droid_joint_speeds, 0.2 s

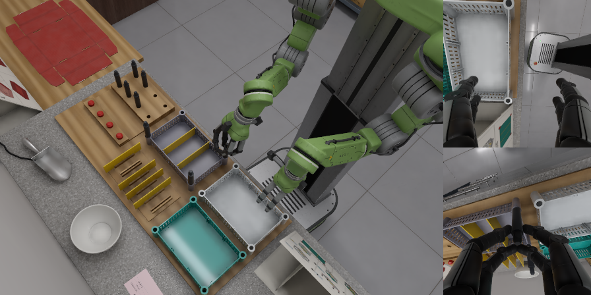R joints -25 -35 60 96 124 126 74, 435 -88 131, 38 -4 -93, 14 99 1, 14, tips 18 -14 146, 18 16 146, -18 6 143, -18 -7 143. L joints -11 -51 87 78 64 -148 79, 369 128 133, 1 -6 -100, -99 -13 0, 126, tips 18 74 147, 18 -74 147, -18 -74 147, -18 74 147. Torso joints 839. Base. Camera 822 337 1184, -32 -36 -88, -82 57 6

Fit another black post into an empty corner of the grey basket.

[0.01, -0.02, 0.02, 0.01, -0.01, 0.03, -0.03, 0.90, 0.000, -0.036, 0.011, 0.000, 0.050, 0.015, 0.000, 0.020, 0.006, 0.000, -0.020, 0.006, 0.00, 0.00, 0.00, 0.00, 0.00, 0.00, 0.00, 0.00, 0.000, 0.000, 0.000, 0.000, 0.000, 0.000, 0.000, 0.000, 0.000, 0.000, 0.000, 0.000, 0.000, 0.000, 0.000, 0.00]
